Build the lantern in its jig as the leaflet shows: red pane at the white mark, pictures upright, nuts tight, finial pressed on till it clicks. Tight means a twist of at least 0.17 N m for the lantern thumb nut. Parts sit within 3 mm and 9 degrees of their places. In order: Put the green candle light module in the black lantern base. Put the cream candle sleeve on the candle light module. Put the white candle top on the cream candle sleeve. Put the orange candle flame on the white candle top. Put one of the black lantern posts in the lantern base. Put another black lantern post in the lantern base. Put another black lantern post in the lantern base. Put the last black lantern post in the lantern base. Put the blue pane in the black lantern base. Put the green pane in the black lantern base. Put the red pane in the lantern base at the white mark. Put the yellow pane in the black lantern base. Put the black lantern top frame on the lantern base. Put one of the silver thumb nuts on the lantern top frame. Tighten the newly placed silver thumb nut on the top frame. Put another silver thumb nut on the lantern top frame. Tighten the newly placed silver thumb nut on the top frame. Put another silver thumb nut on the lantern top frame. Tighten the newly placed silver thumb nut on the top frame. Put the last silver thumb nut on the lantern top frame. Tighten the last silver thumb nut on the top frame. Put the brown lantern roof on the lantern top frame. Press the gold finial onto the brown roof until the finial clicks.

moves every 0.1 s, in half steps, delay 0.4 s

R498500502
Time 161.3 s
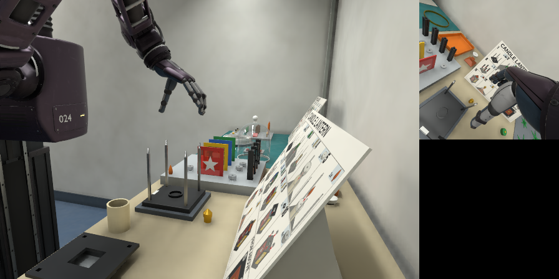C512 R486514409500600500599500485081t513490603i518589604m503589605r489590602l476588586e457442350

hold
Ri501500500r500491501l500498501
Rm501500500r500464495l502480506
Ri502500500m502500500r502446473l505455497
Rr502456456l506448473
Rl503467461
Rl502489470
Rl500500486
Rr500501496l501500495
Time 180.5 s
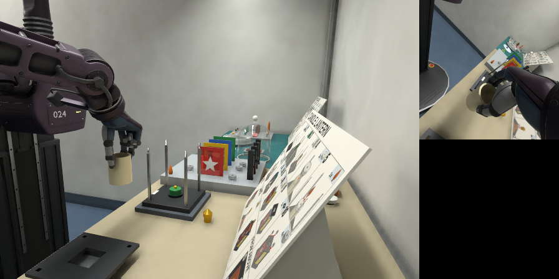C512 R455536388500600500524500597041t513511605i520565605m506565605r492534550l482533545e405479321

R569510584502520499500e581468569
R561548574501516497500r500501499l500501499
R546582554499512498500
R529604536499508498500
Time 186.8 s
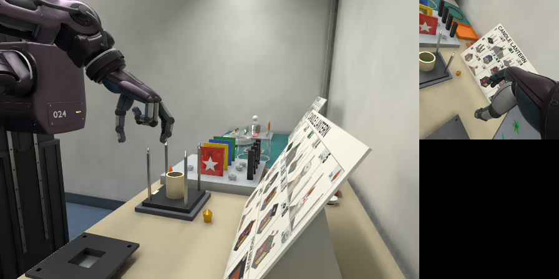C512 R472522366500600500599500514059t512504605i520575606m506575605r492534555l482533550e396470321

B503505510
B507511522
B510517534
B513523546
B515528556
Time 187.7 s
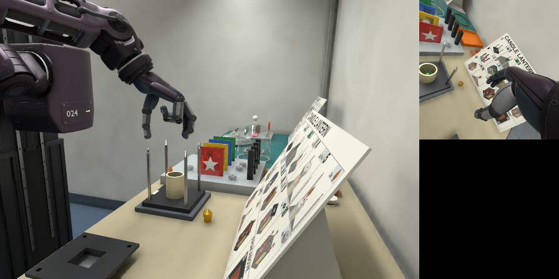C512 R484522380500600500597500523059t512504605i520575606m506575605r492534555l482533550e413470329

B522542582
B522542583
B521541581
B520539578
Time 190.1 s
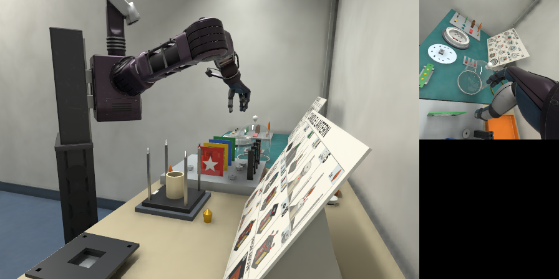C512 R531522500499600500574500567059t512504605i520575606m506575605r492534555l482533550e500473418

R558544422498552499500
R558542422498552499500
R557542423499552497500
R558544422499554497500
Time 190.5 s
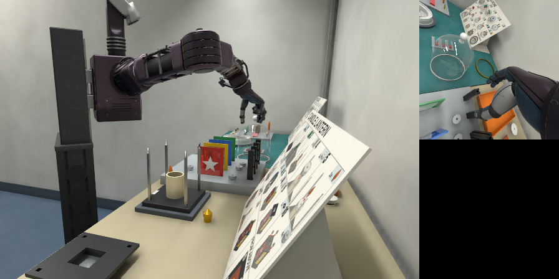C512 R542530485499600500593501537059t512504605i520575606m506575605r492534555l482533550e497481412

R558544422498554499500
R558544422498552499500
R560544422498552499500
R559544424498552499500
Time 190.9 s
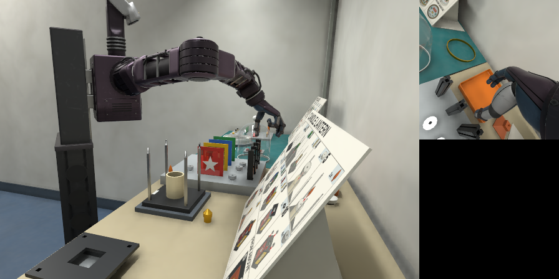C512 R554539469499600500600501502059t512504605i520575606m506575605r492534555l482533550e495485410

R559542424498554499500
R557542423499552497500
R557542423499552497500
R554538431499548497500
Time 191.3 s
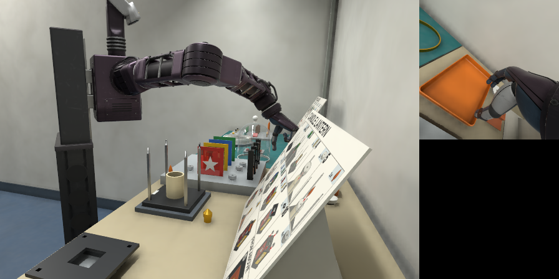C512 R566548452499600500594501466059t512504605i520575606m506575605r492534555l482533550e498487413

R548534439499544497500
R540532450501534498500
R529530463500526500500
R516524481498514499500
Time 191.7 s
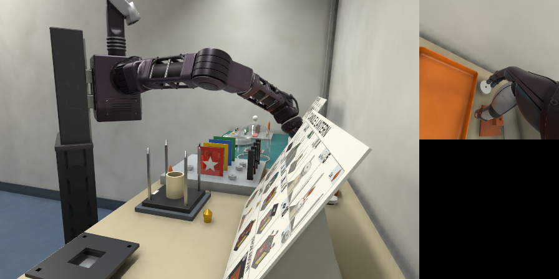C512 R578557436499600500575501434059t512504605i520575606m506575605r492534555l482533550e504490420

R504518495
R499508502
hold
hold
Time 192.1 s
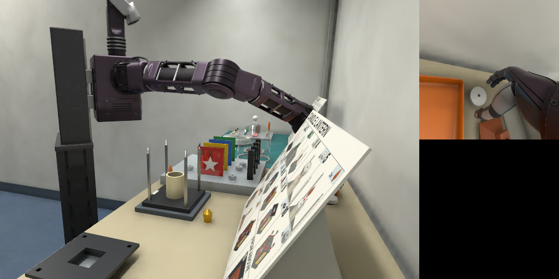C512 R586564425499600501556501417059t512504605i520575606m506575605r492534555l482533550e510496430

R497512501
R497526501501500498500
R498534499
R498530499
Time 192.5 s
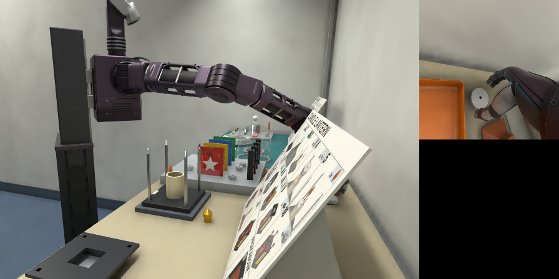C512 R587567424500600500555500416059t512504605i520575606m506575605r492534555l482533550e511498432

R497518501500502500500
R497508501
hold
hold
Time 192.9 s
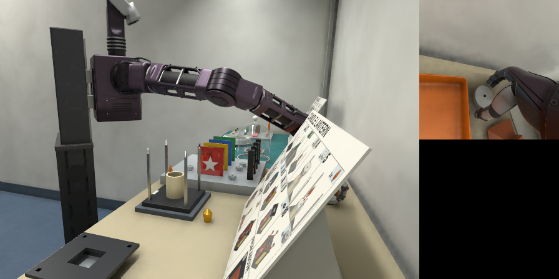C512 R587572424500600500555500416059t512504605i520575606m506575605r492534555l482533550e512500433

hold
Rt500505500i500496500m500495500
hold
Ri500496500m500495500
Rt500504500i500496500m500495500
Rt500504500i500496500m500495500
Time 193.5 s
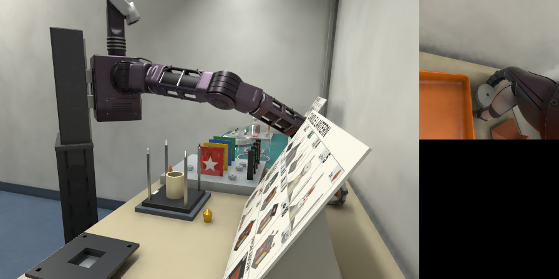C512 R587574424500600500554500416059t512504605i520575606m506575605r492534555l482533550e512502434

Rt500504500i500495500m500495500
Rt500499500i500495500m499500500
Ri500495500
R496486503500498500500t500503500i500499500m500498500
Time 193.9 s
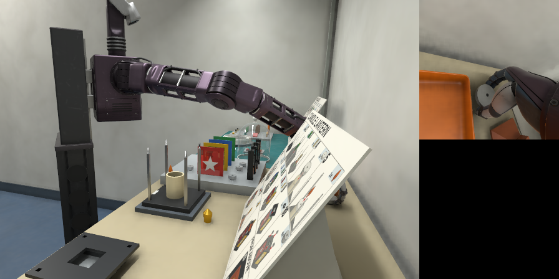C512 R587574424500600500554500416049t512509605i520570606m506569605r492534555l482533550e512502434

R496460505500496500500t501511499i500498499m500495499r500500499l500500499
R489436514500484500500t501517498i499495499m500492498r500500497l500500498
R478424532500462500500t501516498i499493499m500492498
R469432545500444500500t501516498i499491499m500491498l501500498
R463452553500434500500r500500498l501500498
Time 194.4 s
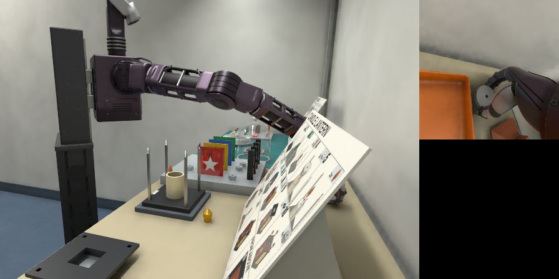C512 R587574424500600500554500416045t512508605i520565606m505567606r492534555l482533550e512502434

R463472558500428500500i499492499r500500498
R462484559502428501500r500500498l500500498
R462488559502428501500e465496463
R462490559502428501500r500500498l500500498e469498467
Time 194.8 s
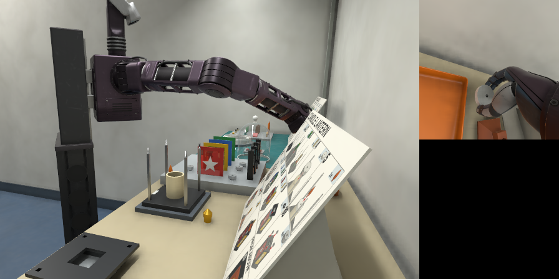C512 R584561429500600500571500430042t513511604i520565605m505566605r492534553l482533548e506493423

R462490559500428500500e476502475
R464490560500428500500e480502481
R464490560502426501500r500501498l500501499e485500486
R463492558502428501500e490500493
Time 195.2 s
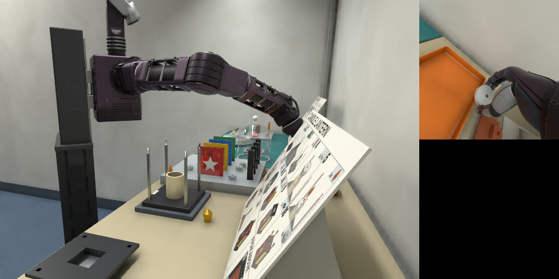C512 R577557441500600500596500472042t513511605i520565605m505565605r492534550l482533545e498492413

R463492558500428500500
R462490559500428500500
R465490559502428501500
R466490557502430501500r499501499l500501499
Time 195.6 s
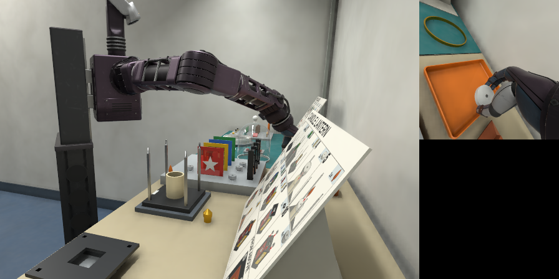C512 R570555452500600500598500522042t513511605i520565605m505565605r492534549l482533544e494492409

R471492550502440501500
R476494540500454500500
R485496526500470500500
R491498514
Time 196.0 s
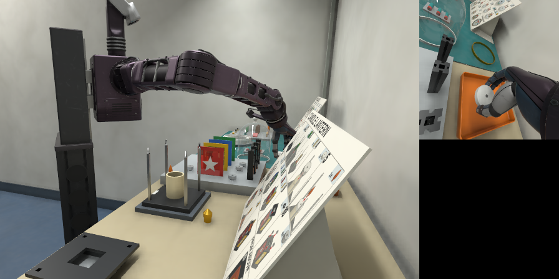C512 R562553463500600500576500565042t513511605i520565605m505565605r492535548l482534543e494492409

R496498505
hold
hold
R499494502e503492504
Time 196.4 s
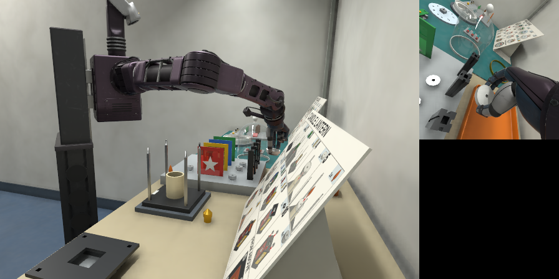C512 R558552471501600500550500587042t513511605i520565605m505565605r491536547l482535543e497492411

R499484502e502480501
R499468502e500468500
R497454501e500456500
R497442501e498450499
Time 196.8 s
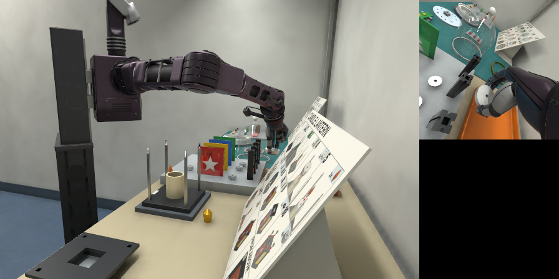C512 R558552472500600500549500587042t513511605i520565605m505565605r491536547l482535543e497492411

R497440501e497450496
R497446501e498454499
R497456501e500458500
R499462502t500517497e500464500
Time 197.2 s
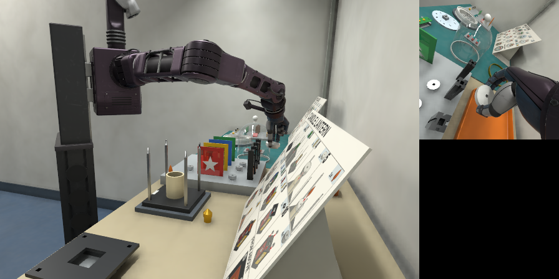C512 R558545472500600500549500587042t513511605i520565605m505565605r491536547l482535543e497486411

R499466502e500468500
R499466502e500468500
R496468503e500468500
R496468503e502466501
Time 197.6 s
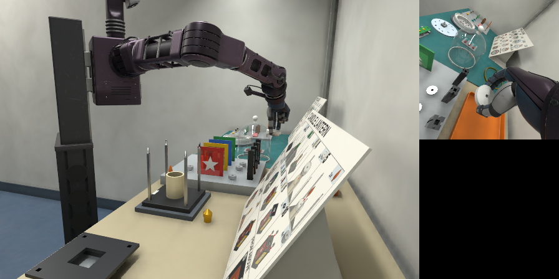C512 R558535472500600500549500587042t513511605i520565605m505565605r491536547l482535543e497476411

R497476501e502466501
hold
hold
hold
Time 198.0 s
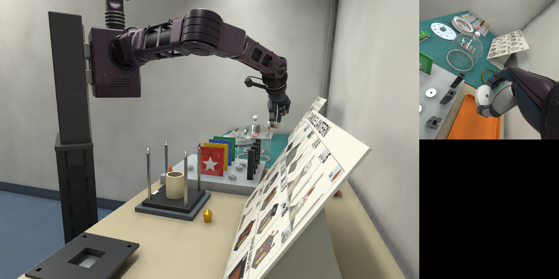C512 R558528472500600500549500587042t512511604i520565605m505566605r491536547l482535543e497470411

hold
hold
hold
B500501496
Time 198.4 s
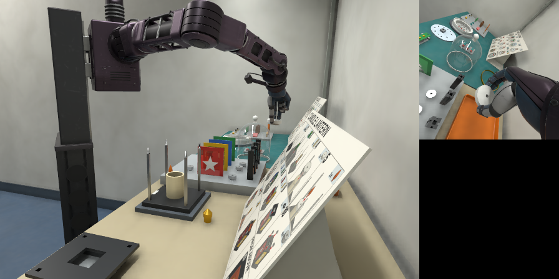C512 R558526472500600500549500587042t512511604i520565605m505566605r491536547l482535543e497465411

B500503488
B500506478
B500509468
B500512458
B500514449
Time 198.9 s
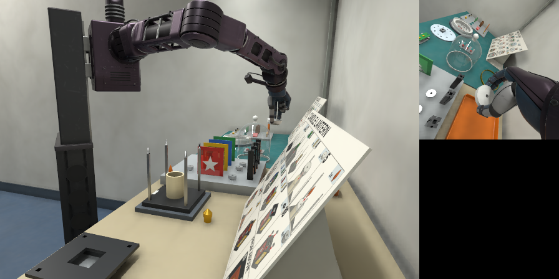C512 R558526471500600500549500587042t512511604i520565605m505566605r491536547l482535543e497465411

B500516442
B500517435
B500519428
B500521423
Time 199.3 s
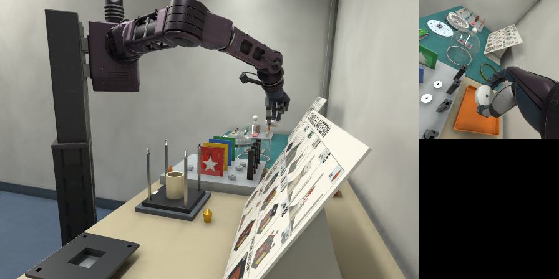C512 R553526460500600500558500582042t512511604i520565605m505566605r491536547l482535543e488465407

B500522419
B501523417
B501523415
Rt502516498 B501523415
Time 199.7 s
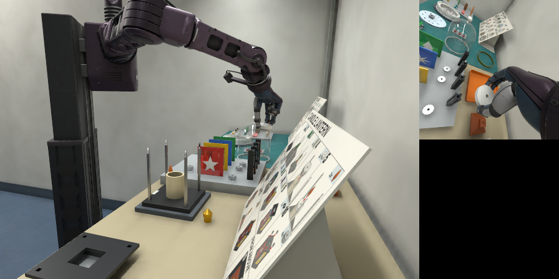C512 R540526439500600500572500569042t512511604i520565605m505566605r491536547l482535543e468465400

B501523415
B501523416
B500522419
B500520425
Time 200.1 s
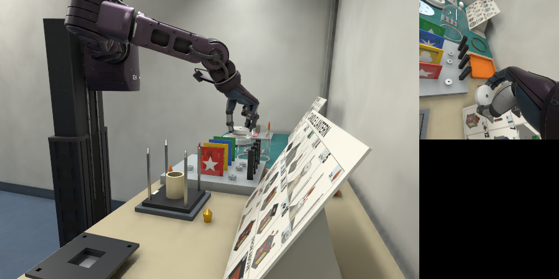C512 R520526418500600500587500550042t512511604i520565605m505566605r491536547l482535543e441465397

B500519429
B500517437
B500516443
B500514451
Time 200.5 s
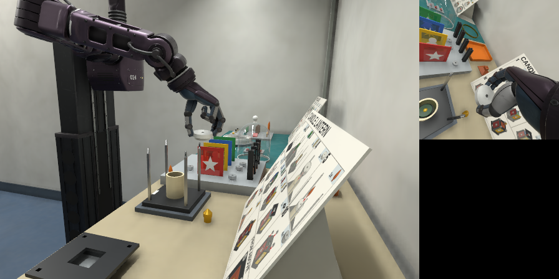C512 R495526402500600500596500528042t513511604i520565605m505565605r491536547l482535543e413465400

B500511460
B500508470
B500506479
B500503489
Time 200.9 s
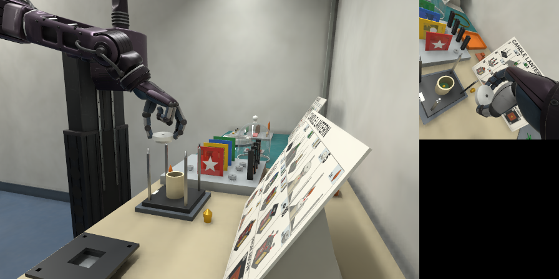C512 R475526394500600500599500511042t513511604i520565605m505565605r491536547l482535543e392465408

hold
hold
R501496502
R503474508500494500500
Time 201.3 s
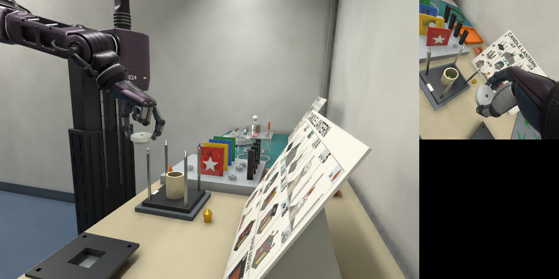C512 R465526392500600500600500503042t513511604i520565605m505565605r491536547l482535543e383465413

R508458516500486500500
R518474534500464500500
R529508551500444500500t500516497
R534538559500432500500
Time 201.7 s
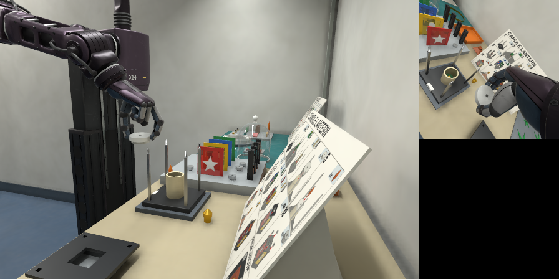C512 R465526392500600500600500503042t513511604i520565605m505565605r491536547l482535543e382465413

R535550561500430500500
R535556561500430500500
R534558562500430500500e583522495
R534564562500430500500
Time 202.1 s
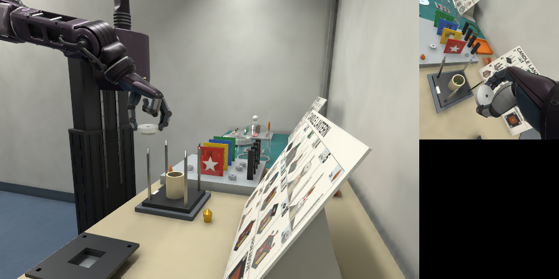C512 R469523399500600500595500530042t513511604i520565605m505566605r491536547l482535543e386465412

R532568556500436500500
R523574542500454500500
R512570526500472500500
R503552512
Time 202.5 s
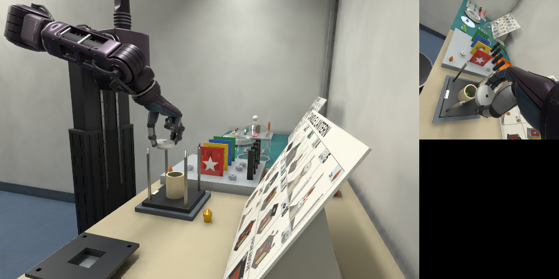C512 R476534410500600500570500572042t512511604i520565605m505566605r491536547l482535543e400469411

R501526504
R499508503497500499500
hold
hold
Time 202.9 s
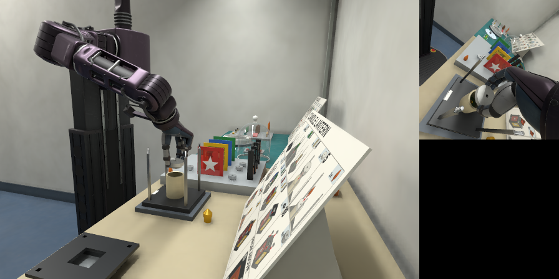C512 R480549418500600501546499589042t512511604i520565605m505566605r491536547l482535543e414477413

hold
R497504502498500489500
R496506505497500481500
R495506503497500485500
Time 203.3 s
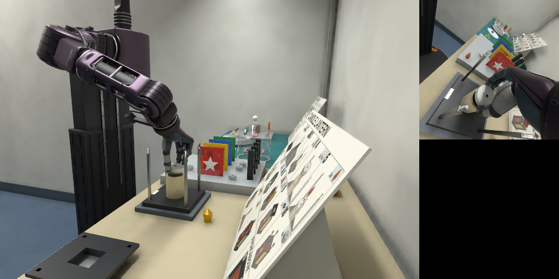C512 R480551418500600500545500589042t512511604i520565605m505566605r491536547l482535543e415479413

R498500504
R501500504499500498500
hold
hold
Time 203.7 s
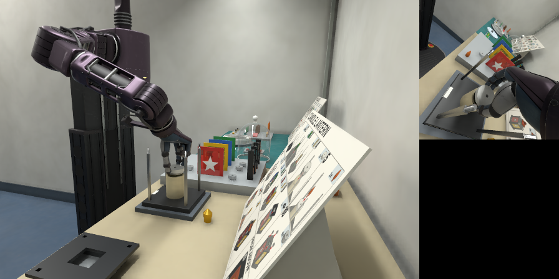C512 R480552418508600499545498589042t512511604i520565605m505566605r491536547l482535543e412480413

R498498501
hold
hold
hold
hold
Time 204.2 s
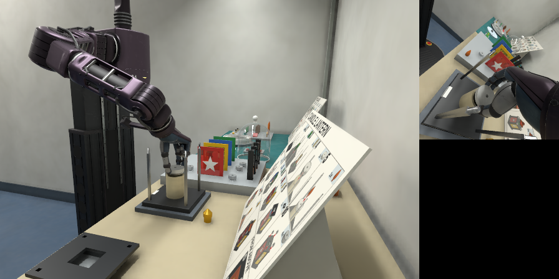C512 R480552418509600498545498589042t512511604i520565605m505566605r491536547l482535543e411480413

R499500503
R499504503502500499500
R499508503
R501510502
R501510502
R499508503e509498499
